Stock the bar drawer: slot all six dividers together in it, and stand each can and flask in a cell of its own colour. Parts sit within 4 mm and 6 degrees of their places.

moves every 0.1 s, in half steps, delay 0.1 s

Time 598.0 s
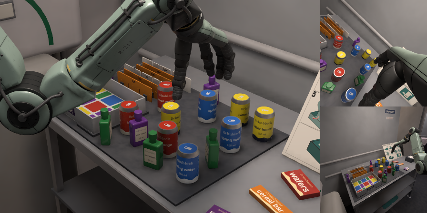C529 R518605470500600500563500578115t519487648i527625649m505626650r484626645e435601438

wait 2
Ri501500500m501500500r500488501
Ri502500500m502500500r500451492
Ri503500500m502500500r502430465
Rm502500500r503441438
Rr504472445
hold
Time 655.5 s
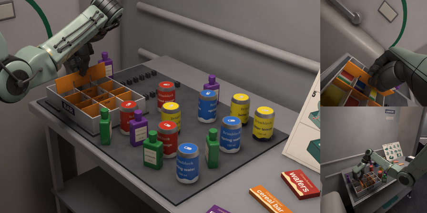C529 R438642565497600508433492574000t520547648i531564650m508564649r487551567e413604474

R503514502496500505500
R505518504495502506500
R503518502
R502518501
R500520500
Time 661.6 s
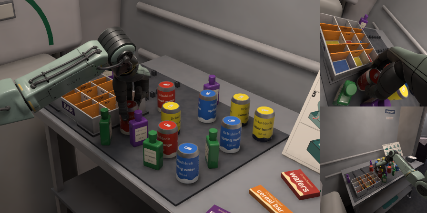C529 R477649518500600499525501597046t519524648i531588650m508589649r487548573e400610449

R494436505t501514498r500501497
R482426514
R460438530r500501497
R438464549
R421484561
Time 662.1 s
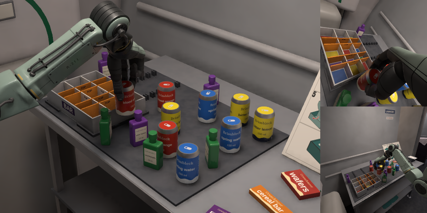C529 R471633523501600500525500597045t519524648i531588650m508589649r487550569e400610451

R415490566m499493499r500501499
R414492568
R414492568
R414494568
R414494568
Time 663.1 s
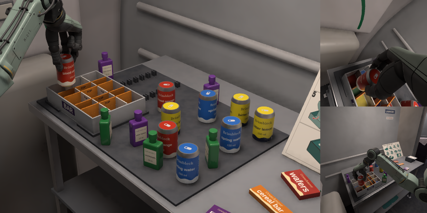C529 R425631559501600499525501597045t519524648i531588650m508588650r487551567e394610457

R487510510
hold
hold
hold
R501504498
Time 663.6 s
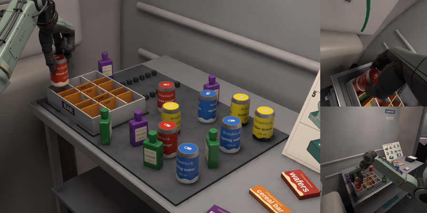C529 R422633561500600499524501597045t519524648i531588650m508588650r487551567e394610457

R500512497
R500522497500500497500
R500528497
R498538499500500500500
R500544500
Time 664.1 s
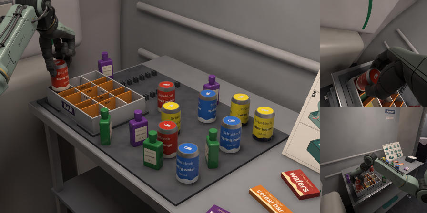C529 R422639561501600499524501597045t519524648i531588650m508588650r487551567e393610454

R502540501
R500534500t501511498i499494499m500495499
R498524499t500504500i500498500m500498500
R498514499t500499500i500501500m500501500
hold
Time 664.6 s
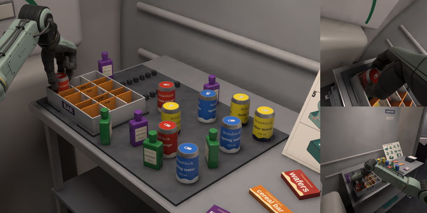C529 R422648561501600499524501597046t519524648i531589650m508589650r487551567e392611452

Ri500501500m500501500
Rt500499500i500501500m500501500
Rt500497500i500503500m500503500
Rt500493500i500506500m500506500r500499503
Rt500495500r500498507
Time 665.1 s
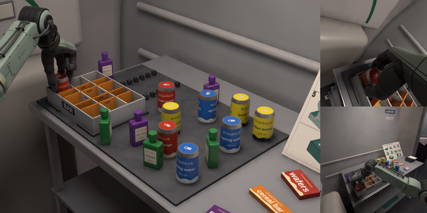C529 R422649561501600499524501597052t519521649i531592650m508592650r487551567e392611451

Ri499503500r500497508
R502496501r500498508
R502470501
R504440498m501500500r500500503
R513426492
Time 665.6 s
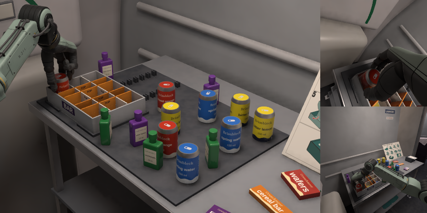C529 R422644561501600499524500597061t519516649i531596650m508596650r487548578e393611453

R528430483r500500501
R556454469500502500500
R580482458
R592500452499502502500
R596504450
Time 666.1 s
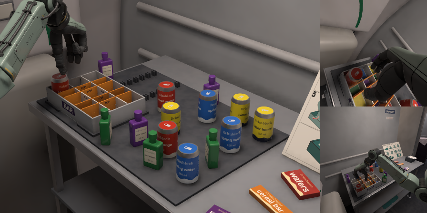C529 R436632553501600500525500597061t519516649i530596650m509596650r487548579e396610454

R597506448498502499500
R595508447498504499500
R597508448
R597506448
R597506448500502500500
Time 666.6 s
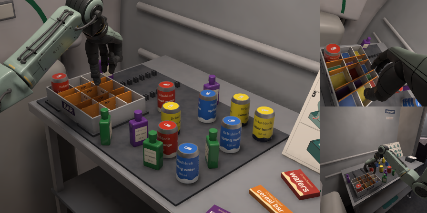C529 R460634540500600500527500596061t519516649i530596650m509596650r487548579e401610454

R597508448500504500500
R597506448
R594506448
R594506448498504499500
R593506450
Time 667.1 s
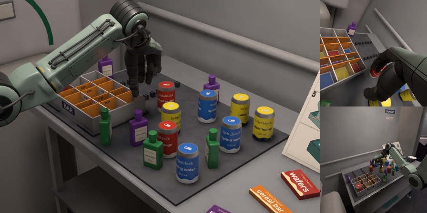C529 R487635526499600500529500596061t519516649i530596650m509596650r487548579e413608456

R579504459
R556502469
R528500483500502497500
hold
hold
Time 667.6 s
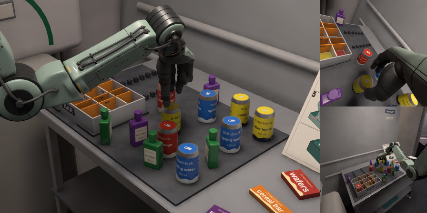C529 R506636516500600500531500595061t519516649i530596650m509596650r487548579e424604457

R499500502
R502504501
R502518501
R499534502
R497546500
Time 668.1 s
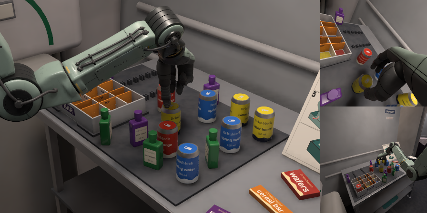C529 R506639516500600500531500595061t519516649i530596650m509596650r487548579e423605456

R500550500t500502500i500498500m500498500
R500540500500500500500t500505500i500495500m500495500
R500526500
R500512500t500505500i500495500m500495500
Rt500504500i500496500m500495500
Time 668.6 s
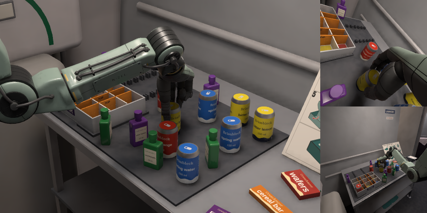C529 R506649516500600500531500595052t519520649i530591650m508591650r487548579e421605456

Rt500499500i500496500m500495500
Rt501500500i501500500m500499500
Rt501506499i500498500m500498499r500500499
Rt501514498i499496499m499496498r500500497
Rt501516497i499494499m499494498r500500496
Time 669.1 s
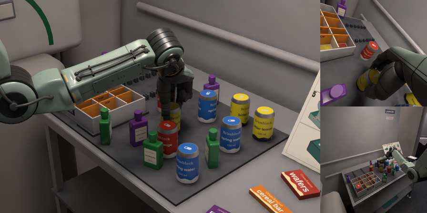C529 R505649516500600500531500595049t520521649i531589650m509588650r487548579e421605456

Ri499493499
Rt501515498i499492499m500492499r500500497
Rm500492498r500500497
Rr500500497
R500498500r500501497
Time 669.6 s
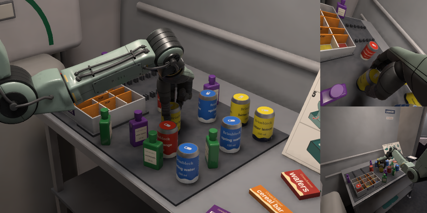C529 R505649516500600500531500595046t519523648i530588650m508587650r487548573e421605456

Rt500515497m500493498r500501497
hold
Rr500501497
hold
R499484502
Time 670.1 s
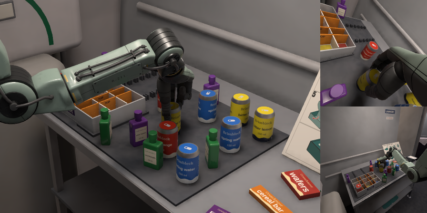C529 R505649516500600500531500595045t519523648i530588650m508587650r487550569e421605456

R496460505r500502499
R483446520
R463448539
R444456558
R431462571
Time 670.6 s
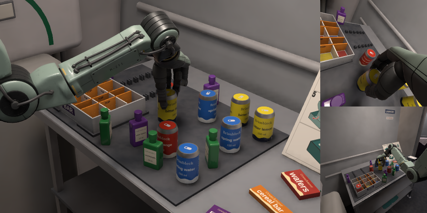C529 R500638522500600500531500595045t519523648i530588650m508587650r487552567e419606458

R429472577
R428482578
R425490579502502501500
R424492580
R424494580
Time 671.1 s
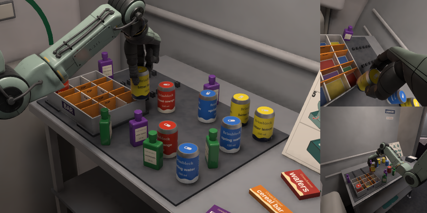C529 R480633544500600500532500595045t519523648i530588650m508587650r487552567e412607463

R424494580
R426494582
R427494580
R425494579
R425496579
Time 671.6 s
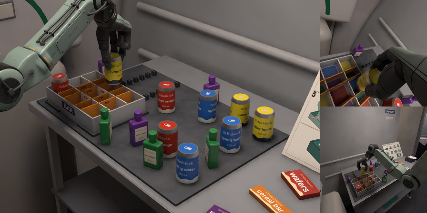C529 R459632566500600500532500595045t519523648i530588650m508587650r487552567e408606472

R434500571502502501500
R449508554
R467508533
R488502513
R499500502
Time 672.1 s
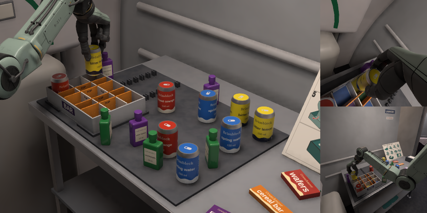C529 R445633581500600500533500594045t519523648i530588650m508587650r487552567e405604478

hold
hold
hold
R500504497
R501510496
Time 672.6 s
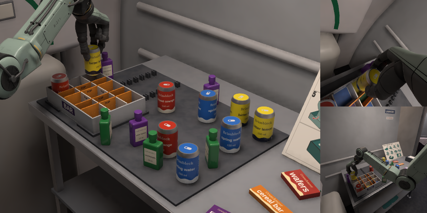C529 R445633581500600500533500594045t519523648i530588650m508587650r487552567e405604477

R500520497502500501500
R500530500
R500538500
R500544500
R501542498
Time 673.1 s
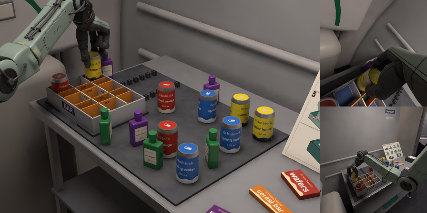C529 R445641581499600501533500594045t519523648i530588650m508587650r487552567e404605475

R501534498t500511499i500494499m500495499
R500522500t500504500i500498500m500498500
R500512500t500499500i500501500m500501500
R498506499
Ri500501500m500501500
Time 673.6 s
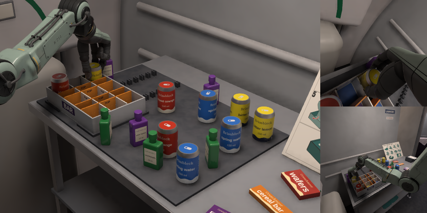C529 R445648581499600501533499594048t518522649i531589650m508589650r487552567e404606474

Rt500499500i500501500m500501500
Rt500497500i500503500m500503500
Rt501494500i500507500m500507500r500499503
Rt501496500i500505500r500499506
Rm500503500r500499506
R502494501r500499507
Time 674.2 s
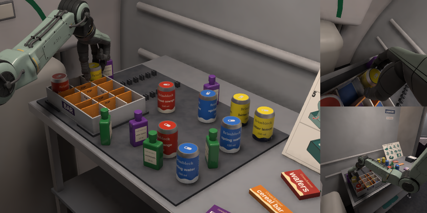C529 R445649581499600501533500594060t519517649i531596650m508596650r487551572e404606473

R502470501r500499506
R503444500r500498505
R510428493
R525428484
R549452472
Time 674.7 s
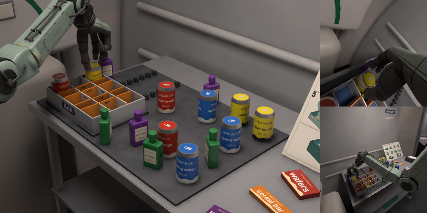C529 R447636580499600501533499594060t519516649i531596650m508596650r487548579e406605476

R572480462497502500500
R585498454
R590506450500502500500
R593510447500504500500
R593510447
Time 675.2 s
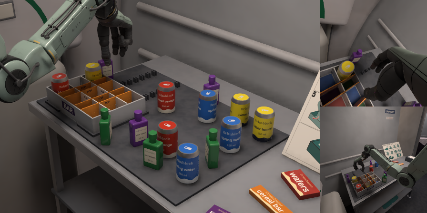C529 R468632568499600501535500594060t519516649i531596650m508596650r487548579e414604473

R591510449498502499500
R591510449
R591510449500504497500
R587510451
R571506459498502499500
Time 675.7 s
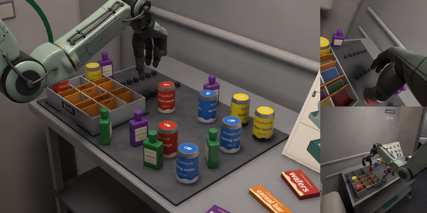C529 R493636553499600500537500593060t519516649i531596650m508596650r487548579e424601471

R552504471
R526502485
hold
R499500502
R499500502
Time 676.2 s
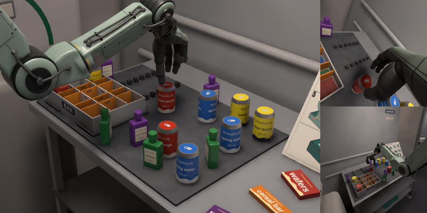C529 R503636548500600500537500593060t519516649i531596650m508596650r487548579e428600471

R500502500
R500518500
R500534500500502500500
R498546499
R498550499t500502500i500498500m500498500
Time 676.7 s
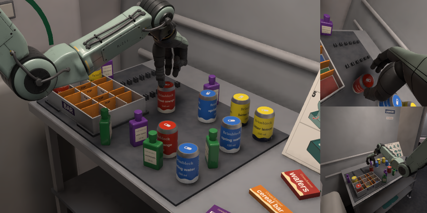C529 R503641548500600500538500592060t519516649i531596650m508596650r487548579e427600470

R500540500t500505500i500495500m500495500
R500526500i500495500m500495500
Rt500505500i500495500m500495500
R499502502t500504500i500495500m500495500
Rt500504500i500495500m500495500
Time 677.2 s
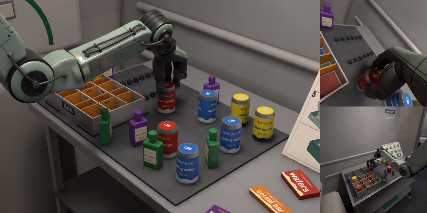C529 R503649548500600500538500592049t519521649i531590650m508590650r487548579e426601469

R500500500t500499500i500500499m501495500
Rt501505499i500498499m500498499
Rt501512498i499495499m500496498r500500497
Rt501517497i499492499m500494497r500500496
Rm500494498
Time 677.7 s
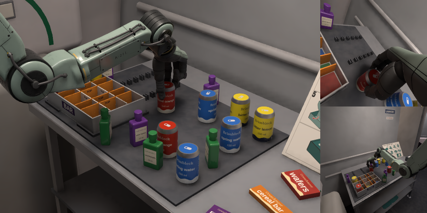C529 R503649548500600500538500592046t520522648i531588650m508587650r487548578e426601469

R500496500t501516498i499492499m500493498r500500497
R497474500r500500497
R493450502r500500497
R480434503r500501497
R465428503r500501497
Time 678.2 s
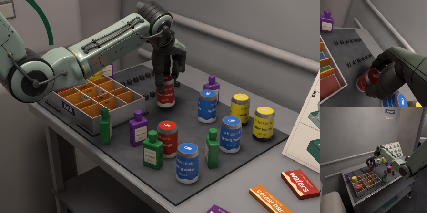C529 R501640548500600500538500592045t520523649i531588650m508587650r487549572e426601470

R439446504
R417472507500502500500r500501497
R402486511
R397488510499502502500
R397490510r500502499
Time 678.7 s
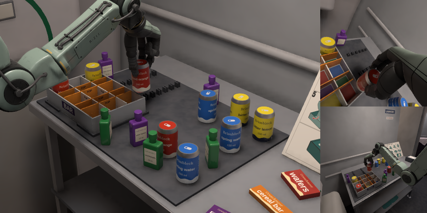C529 R478631551501600500540500592045t520523649i531588650m508587650r487550568e413606466

R397490510
R401494508
R406498509502502501500
R424510508
R448518506
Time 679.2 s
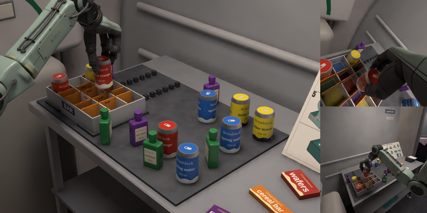C529 R454630553501600500541499591045t520523649i531588650m508587650r487552568e402609460

R476514502499500502500
R494504501
hold
hold
R501504498500500503500
